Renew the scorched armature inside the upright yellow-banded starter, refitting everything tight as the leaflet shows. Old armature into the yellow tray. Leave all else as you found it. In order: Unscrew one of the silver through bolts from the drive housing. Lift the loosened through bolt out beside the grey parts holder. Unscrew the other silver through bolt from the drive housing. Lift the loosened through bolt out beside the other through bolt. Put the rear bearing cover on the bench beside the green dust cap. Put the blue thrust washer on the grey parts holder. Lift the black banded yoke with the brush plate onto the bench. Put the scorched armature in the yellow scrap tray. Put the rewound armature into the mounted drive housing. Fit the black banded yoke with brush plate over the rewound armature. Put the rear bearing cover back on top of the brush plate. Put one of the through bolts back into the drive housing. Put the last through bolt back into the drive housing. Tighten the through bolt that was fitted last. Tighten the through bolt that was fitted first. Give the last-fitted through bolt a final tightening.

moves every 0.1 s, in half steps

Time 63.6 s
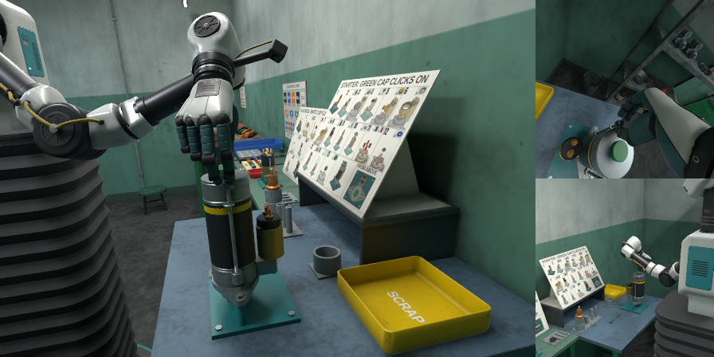C515 R483526365503600498491499400016t515531624i524562625m506563625r490541566l479539559e411510400

Rt500504500i500495500m501496500
hold
Rt500504500i500495500m500496500
Rt500505500i500495500m500496500
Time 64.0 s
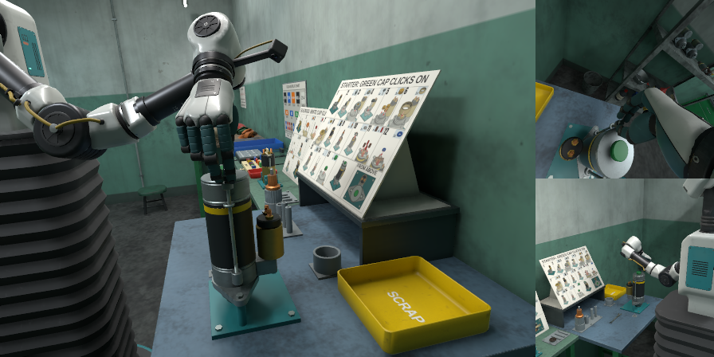C515 R483526365503600498492499400008t515534624i524557625m506558625r490541566l479539559e411510400

Ri500495500m500496500
Rt500505500i500494500m500496501
Rt500502500i499497500m499500500
Rt501506498i499498499m500499499r500500499
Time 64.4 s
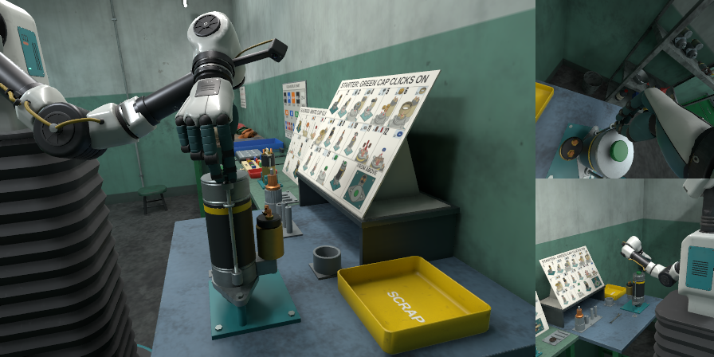C515 R483526365503600498492499400004t515535625i524553626m506556625r490541566l479539559e411510400

Rt501510496i498497498m500497497r500500497l500500498
Rt501513495i499496497m500495497l501500497
R496500502500494500500t501512496i499496498r500500497
R496500502499470502500i499495498r500500497l501501498
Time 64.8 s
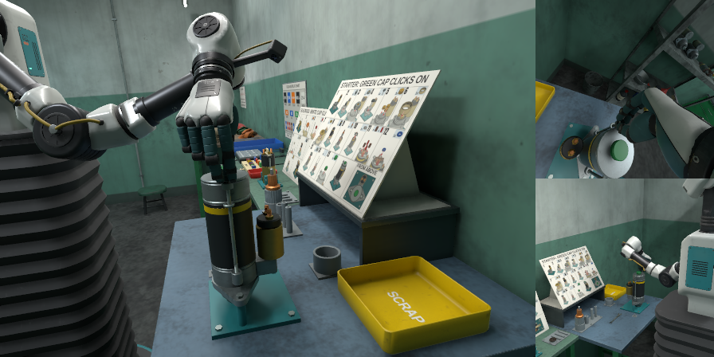C515 R483526365503600498493499400002t515537624i524553625m506555624r490540563l479539557e411510400

R497500500499442502500m500496499l500500498
R496500499499416502500r500500497l500500498
R496500499499400502500
R496500499497392503500r500500497l500501498
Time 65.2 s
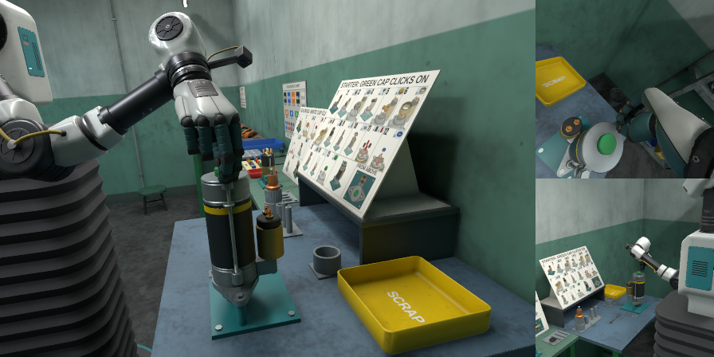C515 R483526365503600499553498416001t516537624i524553625m506554625r491540559l479540554e400516390

R496500499496392502500
R497500500496392502500t498511496r499501498l500501498
R497500500499392502500
R497500500499392502500
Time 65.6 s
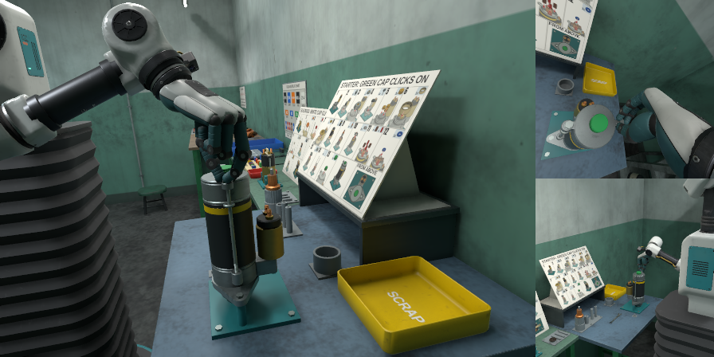C515 R483526365502600498597498478001t516538624i524553625m506554624r490541557l478541552e385509365

R497498500499392502500r500501499l500501499
R497500500499402502500
R497500500500410500500
R497500500499414502500t498510497r500502499
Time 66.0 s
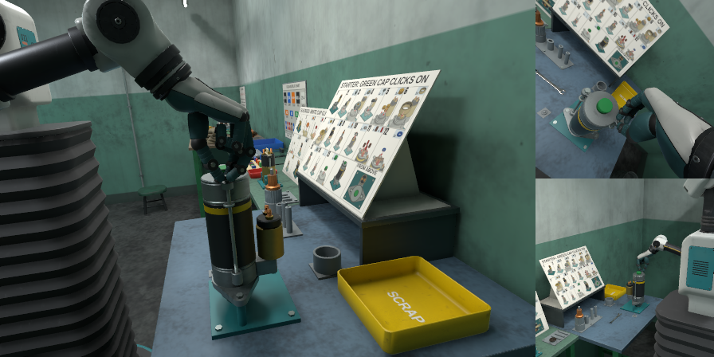C515 R483526365502600499589499545000t516539624i524554625m506554624r490542556l478542551e382495351

R498500499499414502500
R500500500499414502500
R498500499497408500500
R500500500497406500500
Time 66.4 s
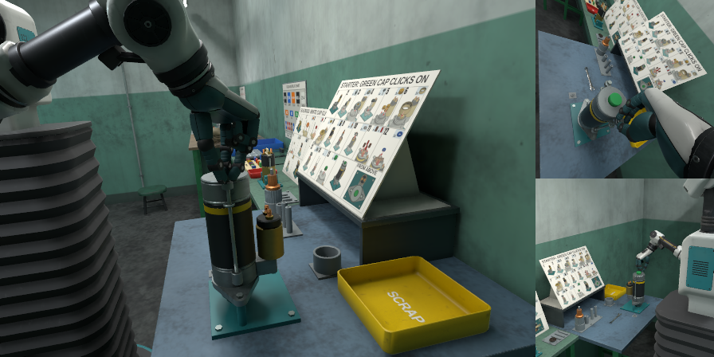C515 R483526364503600498545500589000t515540624i525555626m506554624r490543556l478542551e396494359

R499500502499412502500
R497500503499426502500t499507498
R496500505499454502500
R495500503499480502500
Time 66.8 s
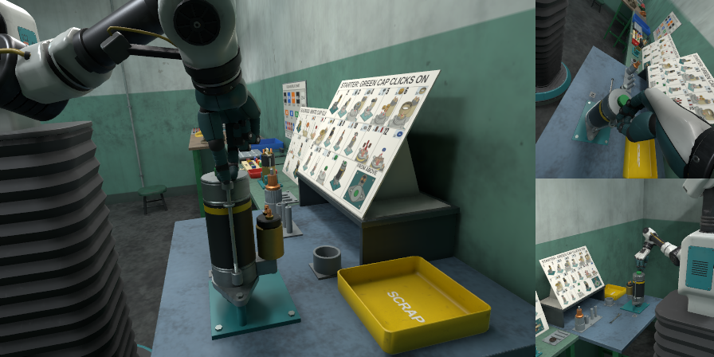C515 R483526365502600499504501600000t515539624i524554625m506553624r490543556l478542551e413488372

Rt499509497i498492498
hold
hold
R496498502t500508498i498495498
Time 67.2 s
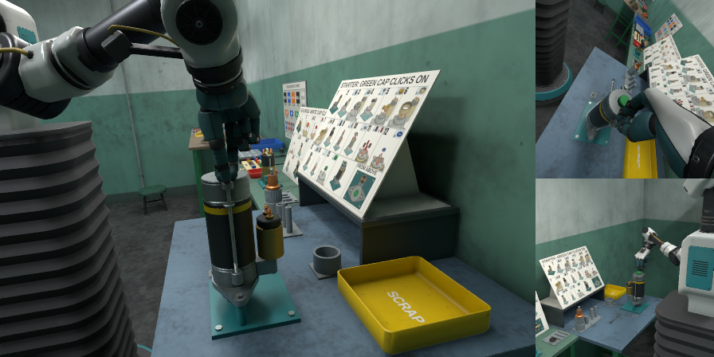C515 R483526365502600499503501600000t514539624i524553626m506554624r490543556l478542551e414487373

R496496502498506499500t500503499i499498499m500499500
R497496500500528497500t500499500i500501500m500501500
R496496499501554498500t500497500i500503500m500503500
R496496499501576498500t500495500i500505500m500505500
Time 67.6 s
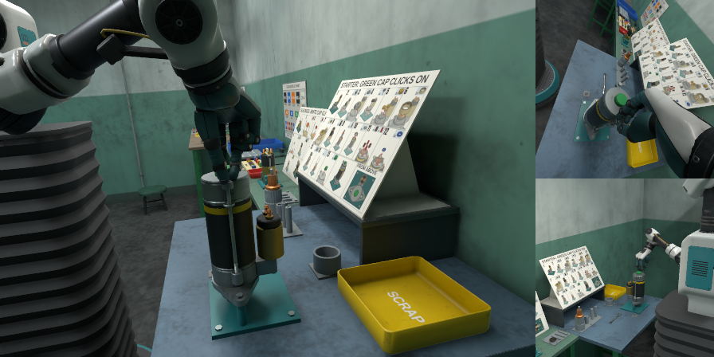C515 R483526364502600498530502595005t514537624i525556626m506557625r490543556l478542551e407491367

R496496502503590497500t501494500i501510499m500507500r500499502l500500502
R498496506504592495500i500509499m500507500r500498506l501498505
R499496507504586495500i499507499r500498504l500499503
R499496507503584497500i498501500m500500501r500498506l501498505
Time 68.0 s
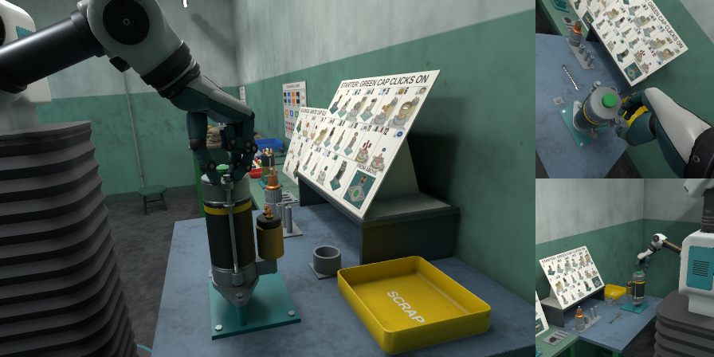C515 R483526364502600498581500558018t515532624i524566625m506564625r490541561l478540555e387494353

R499496507503582497500i499498500r500499505
R499496507503584497500m500498500
R498496506504590498500i500498500r500500502l500500502
R499498504504598498500
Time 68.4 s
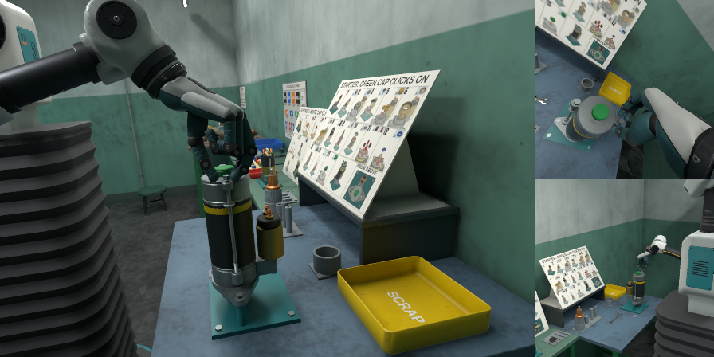C515 R483525365502600499600498498016t515531624i524563625m506562625r490540565l479539559e380498353

R500498503501602498500
R502498504500602500500
R500498506502600501500
R500498506503600500500
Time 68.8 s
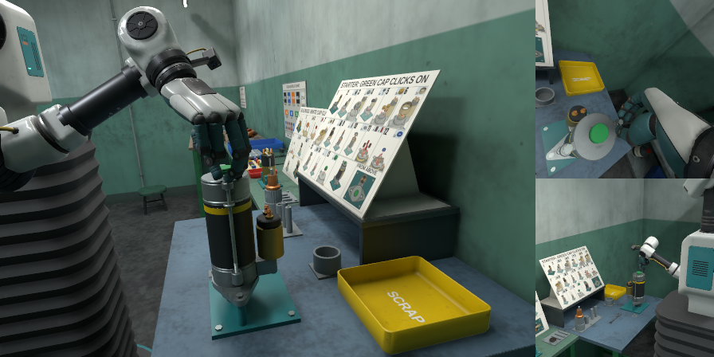C515 R483525365503600499572497431016t515531624i524562625m506562625r490540566l479539560e391515376

R499498504502600501500
R499498504502598501500
R499498504502590501500
R499498504502578501500
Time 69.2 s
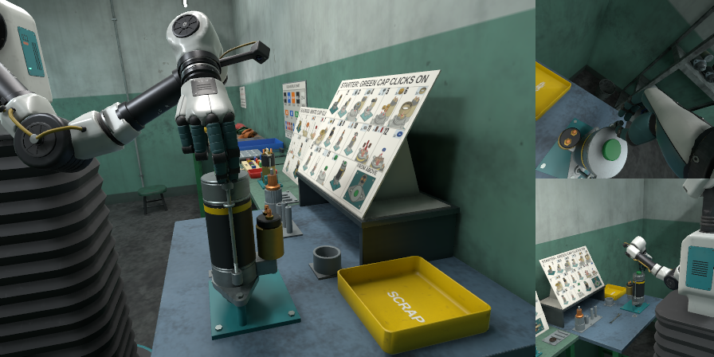C515 R483525365503600499513499401016t515531624i524562625m506562625r490540566l479539560e405514395

R496500505502554501500
R496502505502532501500
R497500503499514502500
hold
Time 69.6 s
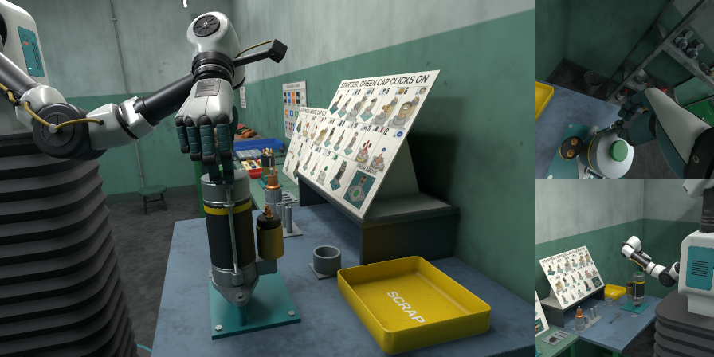C515 R483526365502600498492498400016t515531624i524562625m506562625r490540566l479539560e411510400

R499498502500500500500
hold
hold
Rt500504500i500496500m500495500
hold
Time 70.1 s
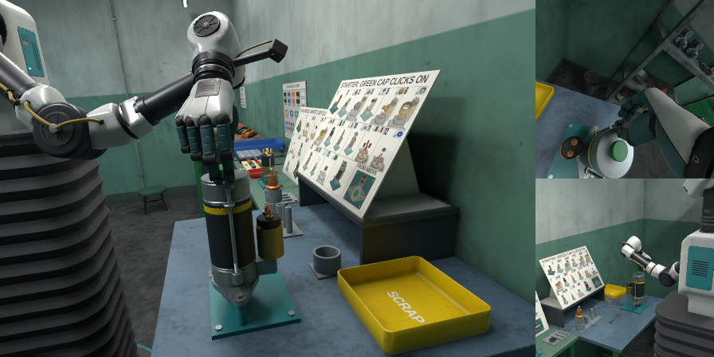C515 R483526365503600499492499400015t515532624i524562625m506561625r490540566l479539560e411510400

Rt500505500i500496500m500495500
Rt500505500i500496500m500495500
Rt500505500i500496500m500495500
Rt500501500i500496500m500499500
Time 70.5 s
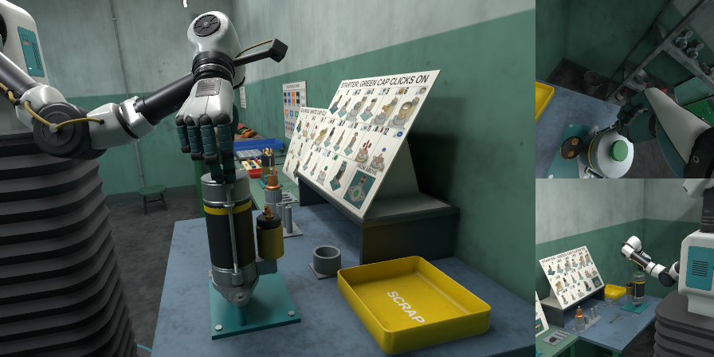C515 R483526365503600499492499400005t515535625i524556625m506555626r490540566l479539560e411510400

Ri500496500
Rt500500499i500495500m500501499
Rt501506499i500500499m500497499
Rt501511497i499499499m500495498r500500498l500500498
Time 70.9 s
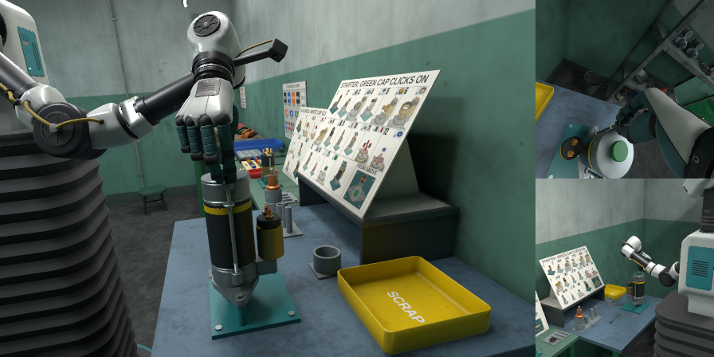C515 R483526365503600499492499400004t515535625i524553626m506556625r490540566l479539560e411510400

Rt502515495i499497498m499493497r500500497l501500497
Ri499496498r500500497
R497498500500494500500t501512496r500500497l501501497
R497498500499470502500m500496499r500500497
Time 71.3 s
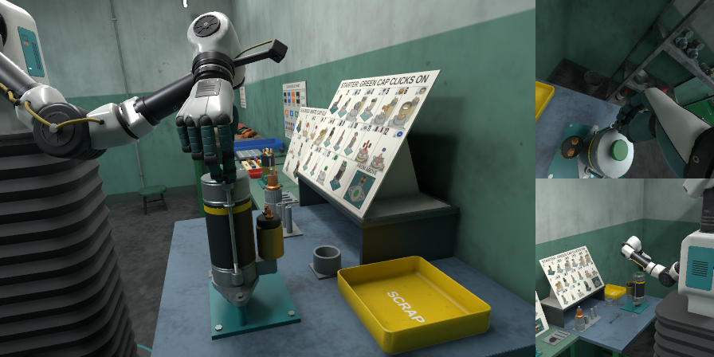C515 R483526365502600499493499400001t516537624i524554625m505553624r490540562l479540556e411510400

R497498500499442502500i498495498r500500497l500500498
R497498500497418500500t500512496m500497499r500500497l500500498
R496498499497400500500
R496498499497394500500m500498499r500501498l500501498
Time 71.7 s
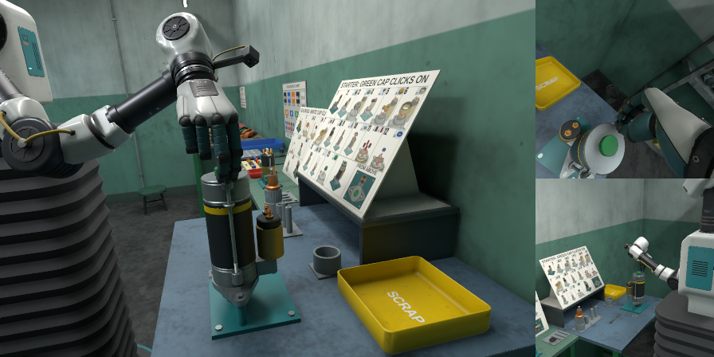C515 R483526365502600499546498411001t516537624i523554625m505552624r490540559l479540553e400516390

R496498499497394500500
R497498500499392502500
R497500500497390503500t498512496m501499500r499501499l500501499
R497500500497392500500
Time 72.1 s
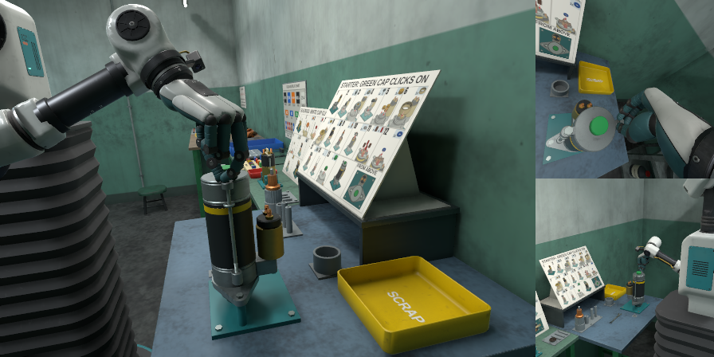C515 R483526365502600498595498468001t516537624i523554625m506552624r490541557l479541552e385509364

R497498500499394502500
R497498500499404502500i499495498r500501499l500500499
R499500502499412502500
R499500502499414502500t498510497i498492498r500501499
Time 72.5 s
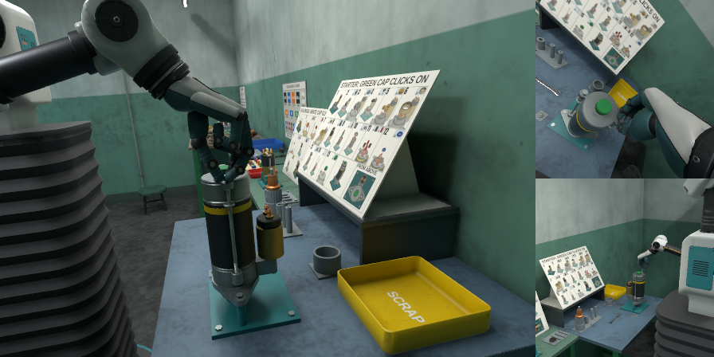C515 R483526365502600498593499537000t515539624i524556625m506553624r490542556l478542551e382494351

R499500502499414502500
R499500502499414502500
R500500500499408502500i499493497
R500500500499406502500
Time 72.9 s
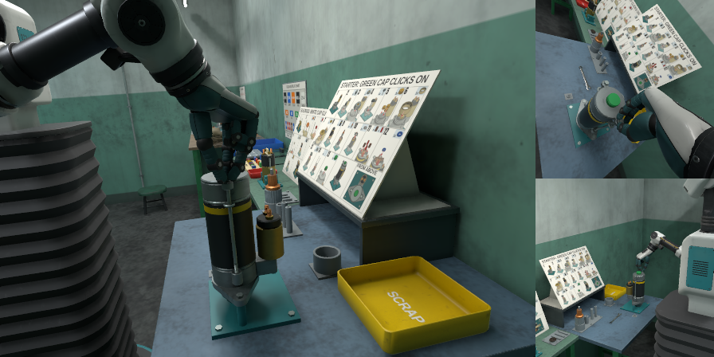C515 R483526365502600498553500585000t515539624i524555626m506553625r490543556l478542551e396494359

R499500502499414502500
R497500503499426502500i497492497
R495500503499454502500
R495500503499480502500
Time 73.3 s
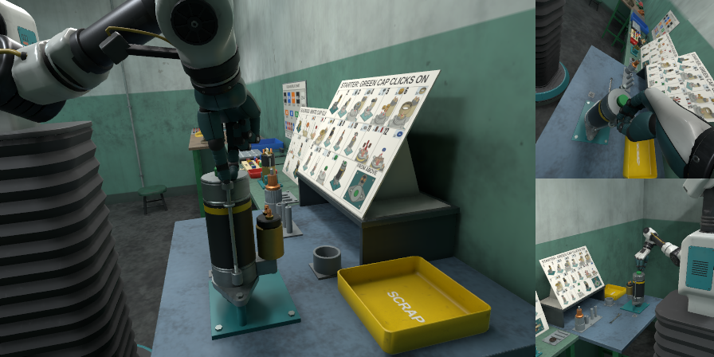C515 R484526365503600499507501600000t515539624i524555625m506553624r490543556l478542551e413488372

Ri499494497m500499500
hold
Ri498493497
hold
Rt499508497i498494498
R496498502t500503499i500497499m500499500
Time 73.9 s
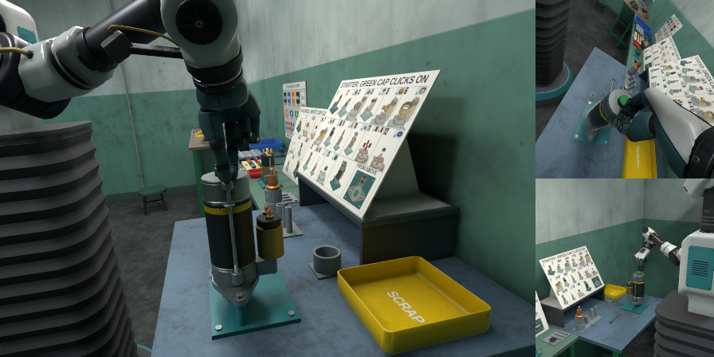C515 R484526365502600499503501600000t515538624i524555625m506552624r490543556l478542551e414487373

R496496502500506500500t500499500i501501500m500501500
R494496500500528500500t500497500i500503500m500503500
R494496500498552499500t500495500i500505500m500506500
R494496500501574498500t500494500i500507500m500509501r500498503l500499501
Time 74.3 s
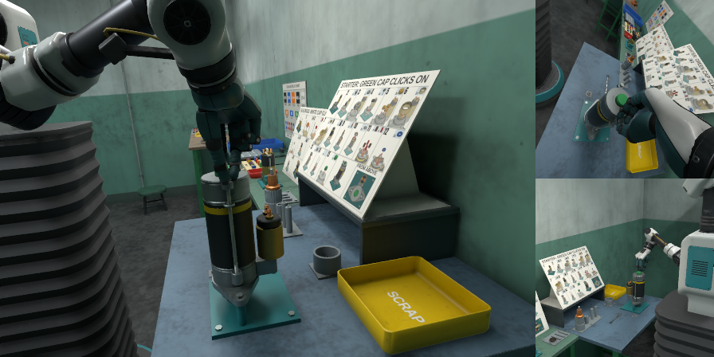C515 R483526364502600498522502598007t515535624i524558625m506555624r490543556l478542551e407491367

R496494502503590497500t500496500i499507500m500509501r500498506l501498505
R495494503503592497500m500505501r500498506l500499504
R496494507503588497500i499500500m500501500r500500503l501499506
R499496507504584495500i500498500m500499500r500500502
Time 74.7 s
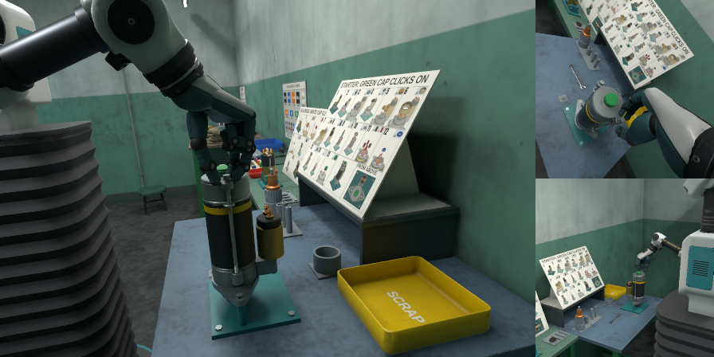C515 R483526364501600498571501571018t515531624i523565625m506564625r490540562l478540555e388494353

R500496506503582497500r500500502l501499504
R499498504504584498500r500500502l500500502
R500498506504590498500r500500502
R500498506501596498500r500500502
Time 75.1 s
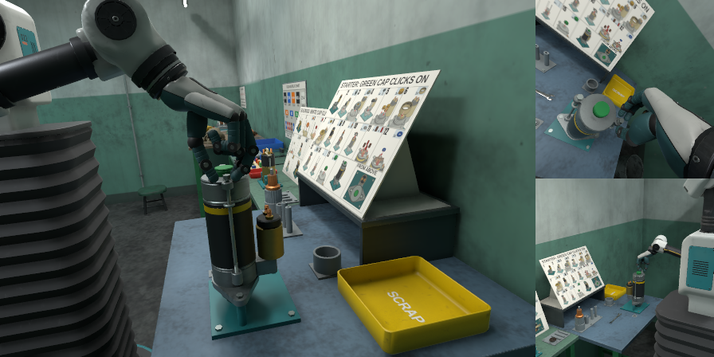C515 R483526365502600499600498509016t515531624i524563625m506563625r490540565l478539559e380498353

R502496504501600498500
R500496503501602498500
R500498503501604498500
R499500504502602501500
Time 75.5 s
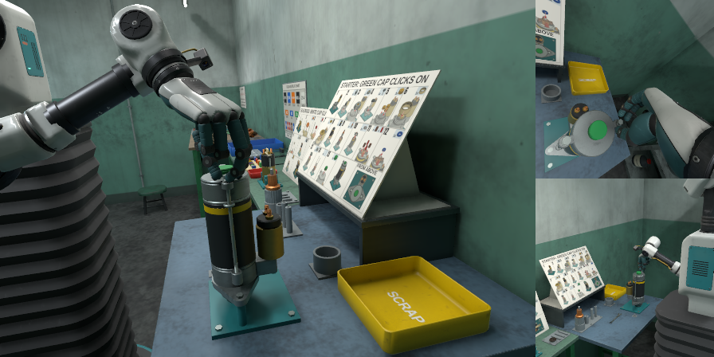C515 R483525365504600499579497439016t515531624i524563625m506563625r490540566l478539560e390514375

R499500504502600501500
R499498504502598501500
R499498504502590501500
R499496504502580501500
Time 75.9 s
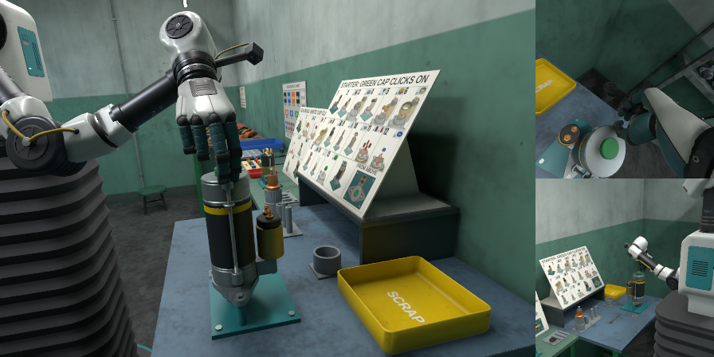C515 R483525365503600499522498402016t515531624i524563625m506563625r490540566l478539560e405514395

R499498504502558501500
R497500503502534501500
R496500502499516502500
hold
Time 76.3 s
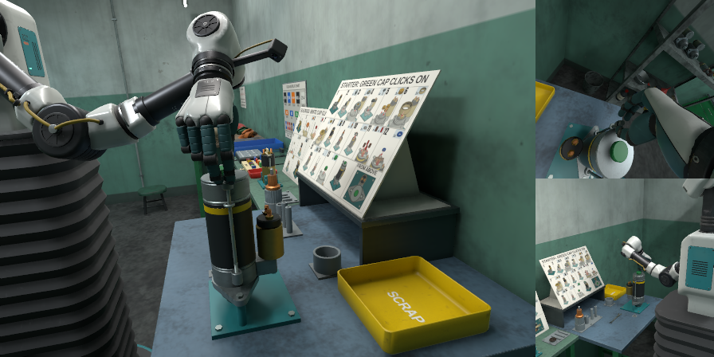C515 R484526365503600499493499400017t515531624i524563625m506563625r490540566l478539560e411510400

R497498503500500500500
hold
hold
Rt500505500i500496500m500495500
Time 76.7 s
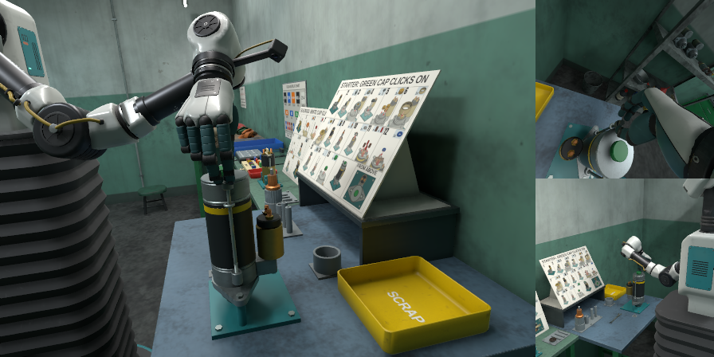C515 R483526365503600499492499400016t515531624i524563625m506562625r490540566l478539560e411510400

hold
Rt500505500i500496500m500495500
Rt500505500i500496500m500495500
Rt500505500i500496500m500495500
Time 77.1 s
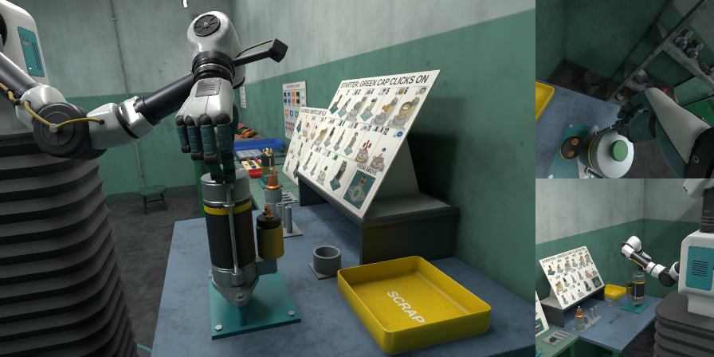C515 R483526365503600499492499400007t515535625i524558625m506556625r490540566l478539560e411510400

Rt500501499i500496500m500495500
Rt500500499i500496500m500500499
Ri500496500m500501499
Rt500504499i499500500m500498499
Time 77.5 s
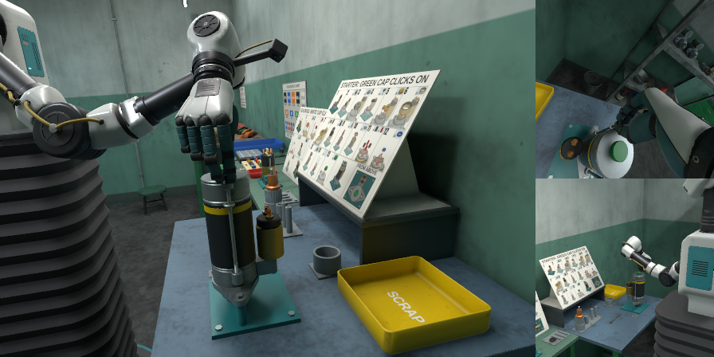C515 R483526365503600499492499400005t515534625i524553626m506555625r490540566l478539560e411510400

Rt501509498i499500499m500495499r500500499l500500499
Rt501513496i499498498m500493498r500500497l501500497
Rt501513496i499496498
R497498500500496500500r500500497l501501497
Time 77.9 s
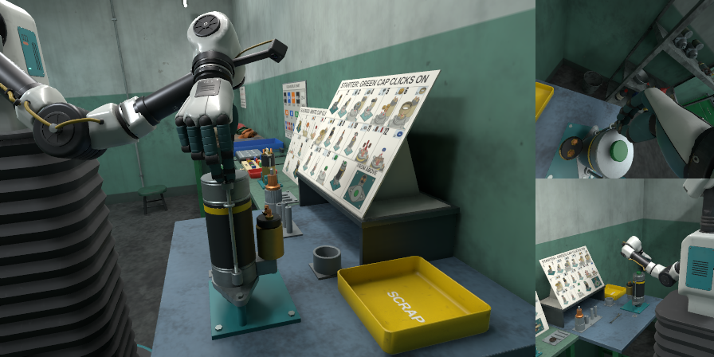C515 R483526365503600499492499400002t515536624i523554625m507553625r490540563l479539557e411510400

R499498502500474500500r500500497
R499498502499446502500l500500498
R497498500499420502500r500500497l500500498
R497498500497402500500
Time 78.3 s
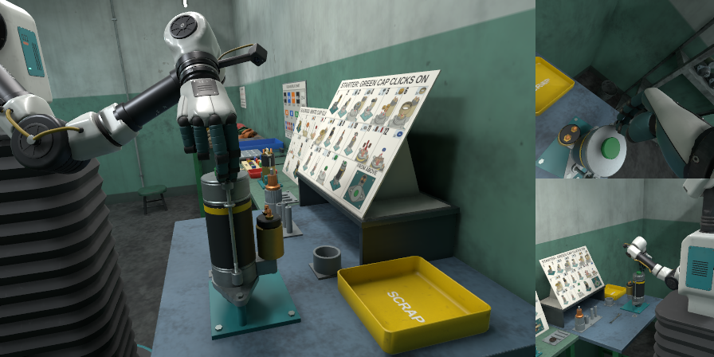C515 R483526365502600499526498404001t517536624i523554625m507552624r490540560l479540555e404514395

R497498500497394500500t499512496m499497499r500501497l500501498
R497498500497392500500
R497498500499392502500
R497498500499392502500t498512496i500495499m500500501r500501499l500501498
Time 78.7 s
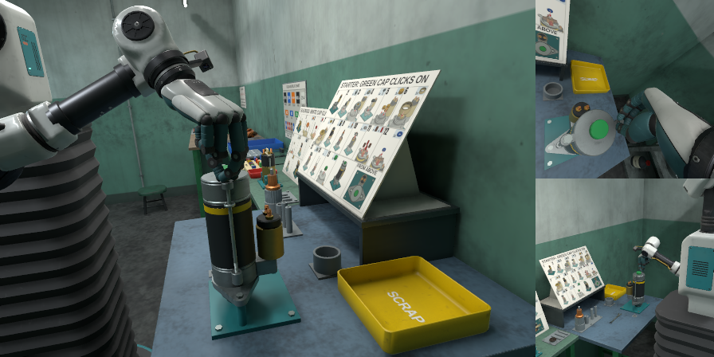C515 R483526365502600499591498458000t517537624i523555625m505549624r490541557l478541552e389513372

R497498500499394502500
R497498500497396500500
R497498500499402502500t497511496i498494497r499501499
R499498502500410500500
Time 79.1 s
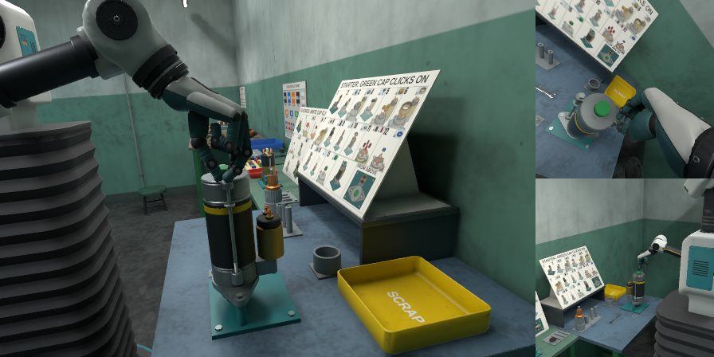C515 R483526365502600498596499528000t516539624i524555625m506550625r490542556l478542551e381497352

R500500500500414500500i498491497m500499500
R500500500499412502500
R500500500499412502500
R500500500499410502500
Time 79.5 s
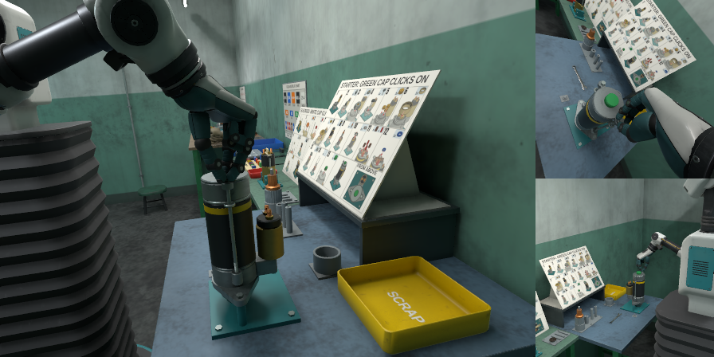C515 R483526364502600499561500579000t515540623i525554626m505550625r490542556l478542551e391494355

R499500502497406500500
R499500502497412500500t499509497i497493497
R497500503497426503500
R496496505497452503500
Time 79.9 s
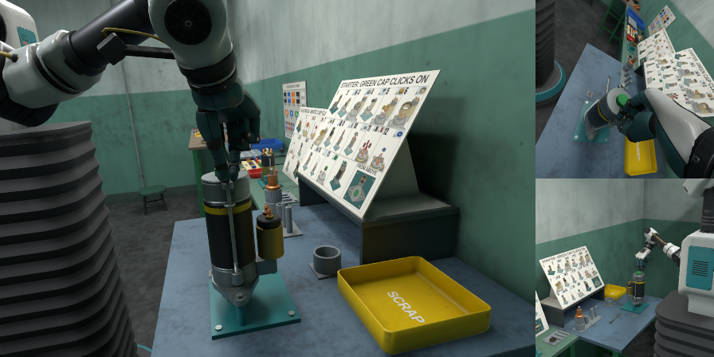C515 R484525365503600499508501600000t515539624i524555625m505549624r490542556l478542551e410489370

R496492505499480502500
hold
R495492503t500508498m501501501
R495492503t500506498
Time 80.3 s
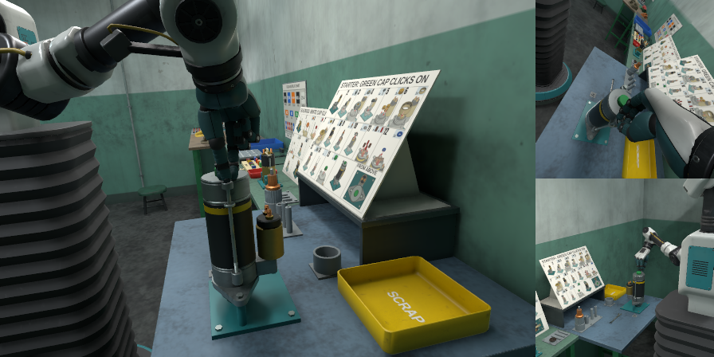C515 R484525364502600499503501600000t514539624i524555625m506550625r490542556l478542551e413487372

Rt500507498i498492497m501501500
Rt500509497
Rt500510497
hold
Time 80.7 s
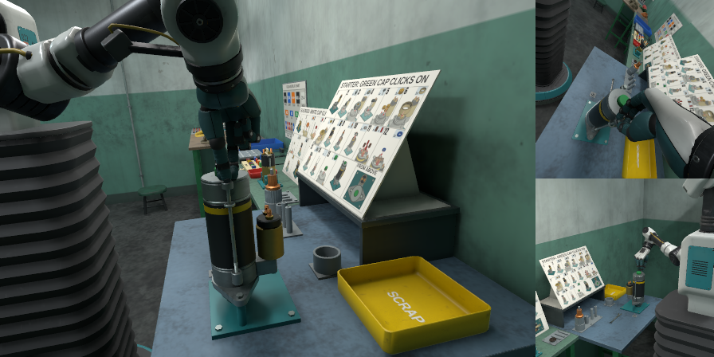C515 R484525364502600499504501600000t515539624i525555625m506550625r490542556l478542551e413487372

hold
Rt501511496i498493498m500496498
Rt501510497i498494498
R495496503t501504498i499498499m500502499r500500502l500499501
R493498502500512500500t500496499i500504499m500509500r500498507l501498505
R493496502500536500500t500492500i500507500m500512501r500498509l501498508
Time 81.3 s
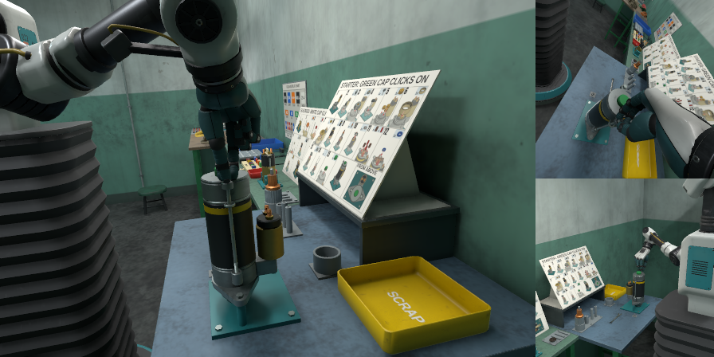C515 R484525364502600499507501600001t515538624i525556625m506552624r490542559l478541553e412488371

R494496500501562498500t500492501i500507500m500512502
R496496499501584498500i499504500r500499503
R496496502503594497500t500498500m500501500r500500501
R496496505503594497500i499500500
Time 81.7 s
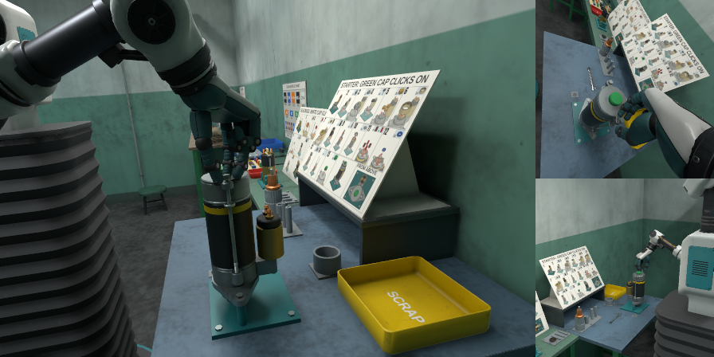C515 R483525364502600498558501582017t515531624i524563625m506563626r490540566l479540559e394494358

R498496506503590497500
R499496507504588495500
R499496507503584497500
R499498504504586498500
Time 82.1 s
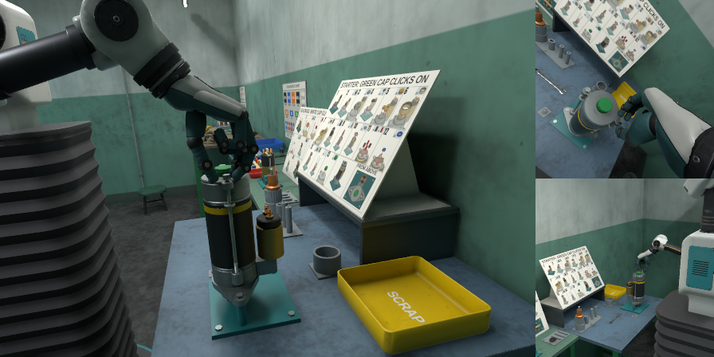C515 R483525365502600498595499532016t515531624i524563625m506563625r490540566l479540559e381494351

R502498504504594498500
R500498503501598498500
R502496504501592498500
R499498504500574500500
